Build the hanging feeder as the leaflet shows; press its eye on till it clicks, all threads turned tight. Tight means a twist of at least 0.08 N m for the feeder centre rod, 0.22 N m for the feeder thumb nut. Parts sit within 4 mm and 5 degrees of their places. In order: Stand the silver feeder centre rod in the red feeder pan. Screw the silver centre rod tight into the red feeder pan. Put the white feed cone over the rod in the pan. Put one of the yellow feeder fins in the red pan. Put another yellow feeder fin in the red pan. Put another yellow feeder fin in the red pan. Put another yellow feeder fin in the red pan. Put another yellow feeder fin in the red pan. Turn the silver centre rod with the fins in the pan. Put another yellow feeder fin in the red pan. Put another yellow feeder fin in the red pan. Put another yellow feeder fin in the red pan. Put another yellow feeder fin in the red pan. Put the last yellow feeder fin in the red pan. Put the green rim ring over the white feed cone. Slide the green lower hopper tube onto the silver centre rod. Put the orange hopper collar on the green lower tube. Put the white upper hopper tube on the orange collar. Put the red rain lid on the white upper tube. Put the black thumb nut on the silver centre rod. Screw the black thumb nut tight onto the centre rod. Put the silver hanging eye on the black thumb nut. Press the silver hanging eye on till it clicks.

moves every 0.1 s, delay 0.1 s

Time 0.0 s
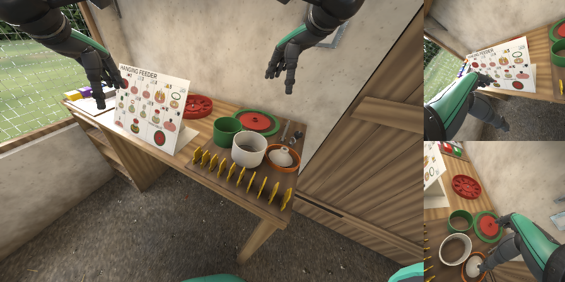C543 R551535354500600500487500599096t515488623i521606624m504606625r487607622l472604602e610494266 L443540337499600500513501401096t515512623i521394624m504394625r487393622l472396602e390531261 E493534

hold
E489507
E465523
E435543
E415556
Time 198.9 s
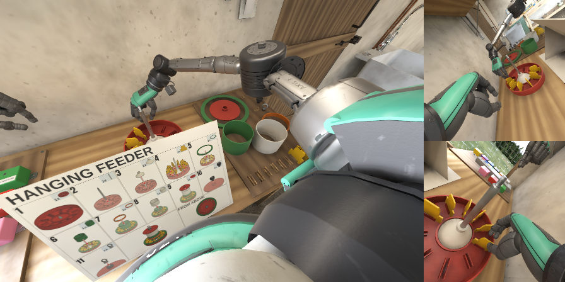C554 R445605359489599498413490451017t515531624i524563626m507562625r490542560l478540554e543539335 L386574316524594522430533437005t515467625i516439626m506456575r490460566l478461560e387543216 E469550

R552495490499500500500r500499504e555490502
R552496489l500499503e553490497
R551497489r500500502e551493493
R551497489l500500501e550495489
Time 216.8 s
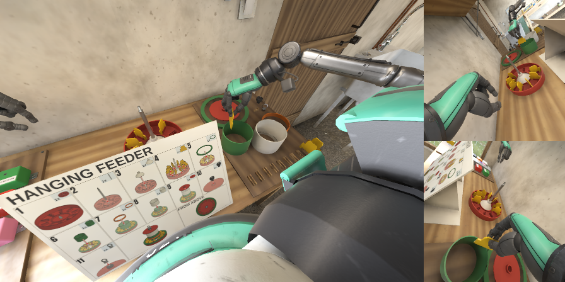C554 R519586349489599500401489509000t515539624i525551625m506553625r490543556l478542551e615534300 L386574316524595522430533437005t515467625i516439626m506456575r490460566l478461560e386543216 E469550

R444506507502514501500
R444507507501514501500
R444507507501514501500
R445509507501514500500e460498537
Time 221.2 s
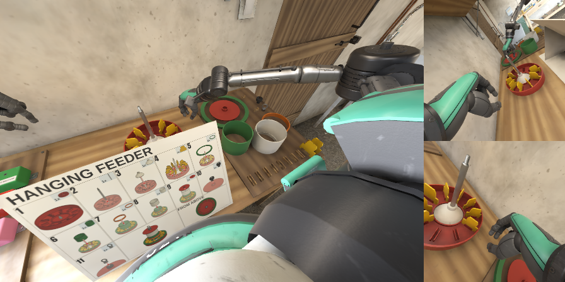C554 R490600362490599504420490559016t515531624i524563626m506562625r490540565l478540559e594537322 L386574316524595522430533437005t515467625i516439626m506456575r490460566l478461560e386543216 E469550

R554492504500492500500
R555493502500492499500
R556494499500492499500
R555495496500493499500
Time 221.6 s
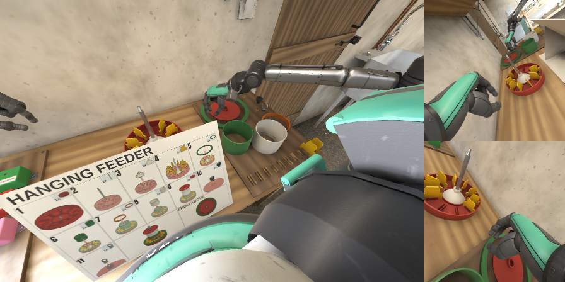C554 R514597362490599503414489549016t515531624i524563626m506562625r490540566l478540559e610535306 L386574316524594522430533437005t515467625i516439626m506456575r490460566l478461560e386543216 E469550

R555497492499493499500e525499461
R555498489499493499500e523502459
R553499485499493500500
R552500481500493500500
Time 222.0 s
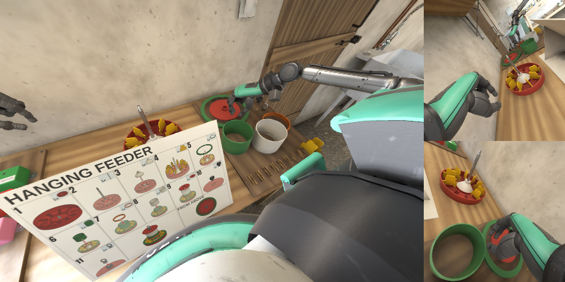C554 R537595358489599502409489540016t515531624i524563626m506562625r490540566l478540559e620535288 L386573315524595522430533437005t515467625i516439626m506456575r490460566l478461560e386543216 E469550

R552503478499492499500
R552502477499490499500e508505462
R552501478499488499500e505508466
R552501479499487499500e503508470
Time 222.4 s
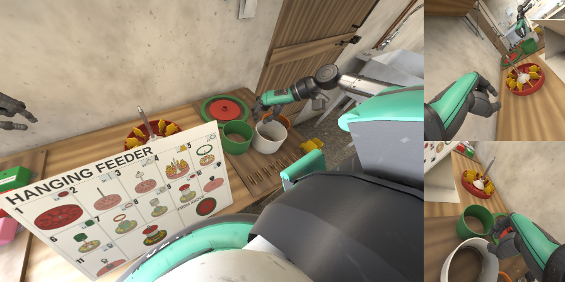C554 R559596348489599502404489527016t515531624i524563626m506562625r490540566l478540559e625537271 L386573316524594522430533437005t515467625i516439626m506456575r490460566l478461560e386543216 E469550

R553501481499485499500
R553500484499483499500
R554500485499480499500
R555501487499478500500
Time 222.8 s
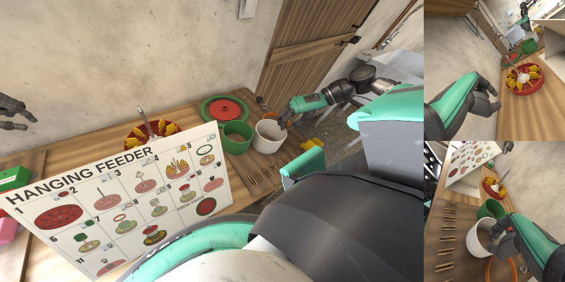C554 R582596341488599500401488502016t515531624i524563626m506562625r490540566l478540559e625539264 L386573316524595522430533437005t515467625i516439626m506456575r490460566l478461560e386543216 E469550

R555504489499476500500
R552508490499475499500
R543515492499476499500
R532519494499478499500
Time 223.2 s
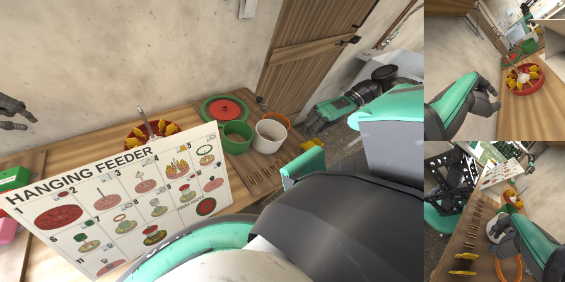C554 R604600336488599497406487467016t515531624i524563626m506562625r490540566l478540559e624538270 L386573315524595522430533437005t515467625i516439626m506456575r490460566l478461560e386543216 E469550

R518518497499484499500
R508514499499491499500
R503508499500496499500
R501502499500498499500
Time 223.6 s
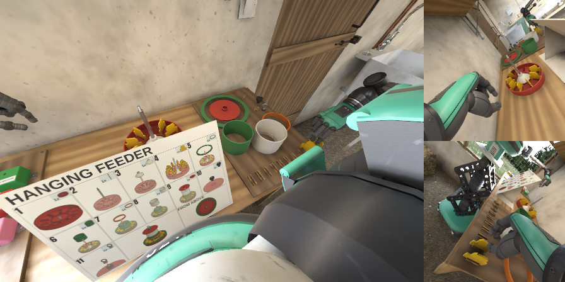C554 R609606335489599495413488453016t515531624i524563626m506562625r490540566l478540559e624538275 L386573315524595522430533437005t515467625i516439626m506456575r490460566l478461560e386543216 E469550

hold
hold
hold
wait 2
R499507501
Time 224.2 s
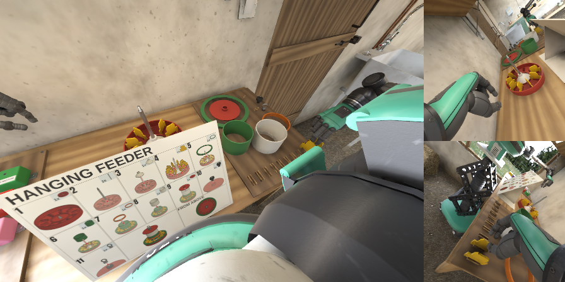C554 R609606335489599495413488452016t515531624i524563626m506562625r490540566l478540559e624538276 L386573315524595522430533437005t515467625i516439626m506456575r490460566l478461560e386543216 E469550

R498513502500500499500
R499514502
R500513500
R500508500
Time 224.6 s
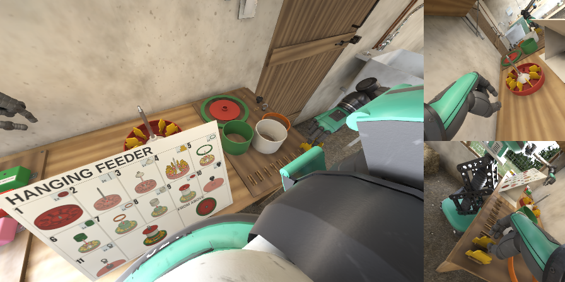C554 R608612336490599494413489452016t515531624i524563626m506562625r490540566l478540559e623539278 L386573315524595522430533437005t515467625i516439626m506456575r490460566l478461560e386543216 E469550

hold
hold
R500500499t500502500i500496499m500498500
R500501500t500504500i500494499m500496500e499504498
R500501500t500504500i500494500m500496500
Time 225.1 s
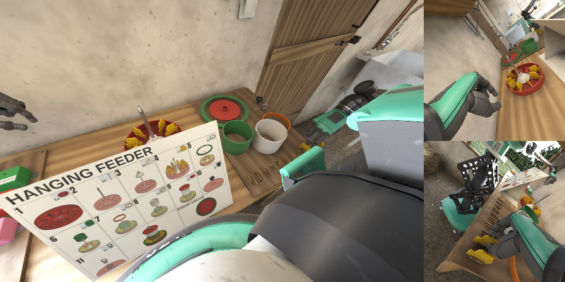C554 R608613336490599495413489452012t515533624i524559625m506560625r490540566l478540559e623540278 L386573316524595522430533437005t515467625i516439626m506456575r490460566l478461560e386543216 E469550

R500501500t500504500i500496500m500496500
R500501500t500504500i500495500m500496500
R500501500t500504500i500495500m500496500
R500501500t500504500i500495500m500495500
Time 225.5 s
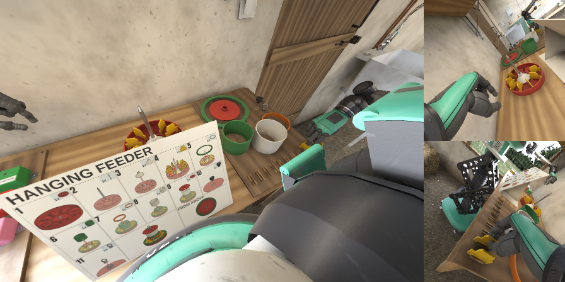C554 R608614336490599495413489452002t515537624i524554626m506555625r490540566l478540559e623540278 L386574316524595522430533437005t515467625i516439626m506456575r490460566l478461560e386543216 E469550

R500499500t500499500i499500500m500495500
R499490500499498500500t500507498i498496498m500498499
R496478500499495500500t501516494i497492497m499496497r500500497l501500498
R486466499500492500500t502523490i498489495m499493495
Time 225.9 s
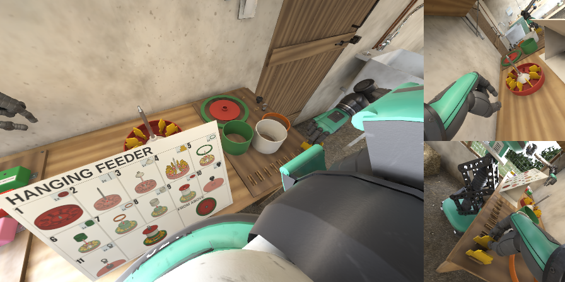C554 R607609336490599494415488449000t515538624i523553626m506553625r490540565l478540559e623539278 L386573315524595522430533437005t515467625i516439626m506456575r490460566l478461560e386543216 E469550

R475460497500490500500t503521491r500500497l501500497
R465461497500491500500i497489496m499491495r500500497
R458465497500493500500m499490495l501500498
R454471498500495501500r500500497l500500498
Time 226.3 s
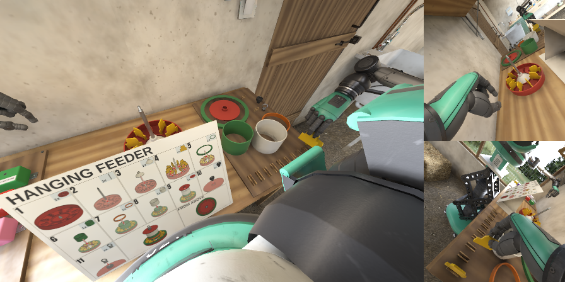C554 R594592335492599493422490438000t515539624i523553626m505553625r490540561l479540556e624537276 L386574316524595522430533437005t515467625i516439626m506456575r490460566l478461560e386543216 E469550

R452475498499497501500
R450479499499498501500i498488495r500501497l500500498e498502511
R448482501500498501500e496502517
R447486502500497501500r500501498l500501498e494499524
